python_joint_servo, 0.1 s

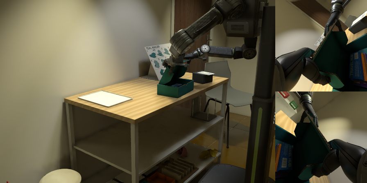R joints -1 24 -22 105 55 -32 -48, 482 -85 970, 46 27 -84, 50 71 50, 57, tips 12 4 104, 18 74 105, 3 74 105, -10 75 102, -23 76 91. L joints 40 52 -84 107 -35 -19 80, 478 91 971, 46 -25 -85, -53 68 -50, 56, tips 12 -5 104, 17 -74 105, 3 -73 105, -10 -71 102, -23 -73 92. Torso joints 902. Base. Camera -420 1663 1339, 57 -78 -27, -81 -59 -1
right.servo_j([-0.018, 0.427, -0.379, 1.840, 0.964, -0.550, -0.832])
right.gripper.move(0.057)
right.move_thumb(0.012, 0.004, 0.104)
right.move_index(0.018, 0.074, 0.105)
right.move_middle(0.003, 0.074, 0.105)
right.move_ring(-0.010, 0.075, 0.102)
right.move_little(-0.023, 0.076, 0.091)
left.servo_j([0.701, 0.901, -1.472, 1.875, -0.607, -0.336, 1.397])
left.gripper.move(0.056)
left.move_thumb(0.012, -0.005, 0.104)
left.move_index(0.017, -0.074, 0.105)
left.move_middle(0.003, -0.073, 0.105)
left.move_ring(-0.010, -0.071, 0.102)
left.move_little(-0.023, -0.073, 0.092)
torso.move(0.902)
base.move(0.000, 0.000, 0.000)

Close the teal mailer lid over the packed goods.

right.servo_j([-0.040, 0.569, -0.575, 1.801, 1.272, -0.149, -1.187])
right.gripper.move(0.056)
right.move_thumb(0.015, 0.005, 0.104)
right.move_ring(-0.010, 0.074, 0.102)
right.move_little(-0.023, 0.076, 0.092)
left.servo_j([0.299, 0.834, -1.125, 1.831, -1.246, -0.293, 1.631])
left.gripper.move(0.036)
left.move_thumb(0.013, -0.012, 0.104)
left.move_index(0.018, -0.069, 0.105)
left.move_middle(0.003, -0.071, 0.105)
left.move_ring(-0.010, -0.069, 0.102)
left.move_little(-0.023, -0.070, 0.092)
